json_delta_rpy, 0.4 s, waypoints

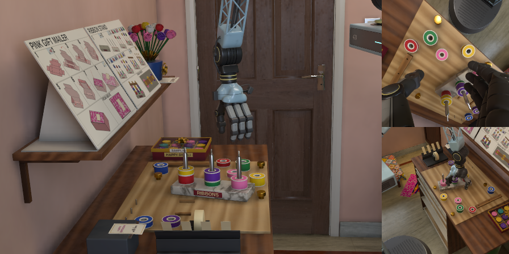R 593 -115 187, -1 3 -100, -42 91 4, 100, tips 0 -63 176, 30 60 178, 0 60 178, -30 60 178. Camera 800 1702 680, -3 -97 -25, -100 5 -4

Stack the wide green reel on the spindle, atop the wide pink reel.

{"arm": {"position": {"x": -52.4, "y": -88.2, "z": -100.5}, "rotation": {"roll": -0.3, "pitch": -0.1, "yaw": 7.0}, "thumb": {"thumb_x": 0.0, "thumb_y": 0.1, "thumb_z": 0.1}, "index": {"index_x": 0.0, "index_y": -0.4, "index_z": 0.1}, "middle": {"middle_x": 0.0, "middle_y": -0.1, "middle_z": 0.0}, "ring": {"ring_x": 0.0, "ring_y": 0.5, "ring_z": 0.0}}}
